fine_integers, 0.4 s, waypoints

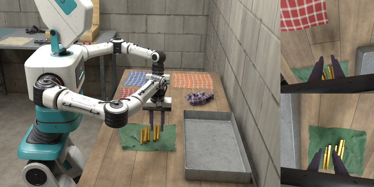R 500 -59 77, 2 17 -98, -100 10 0, 36. L 509 187 77, -2 -25 -97, 100 -9 0, 28. Base. Camera 432 -1441 876, -1 91 -41, 100 1 0
50001,-5851,7735,-20197,22232,1742,3579,50867,18729,7712,21818,19906,-2832,2767,0,0,0

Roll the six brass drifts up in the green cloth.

49786,-375,6470,-20796,22874,612,3579,50871,18726,7713,21846,19925,-2852,2768,-7,0,1
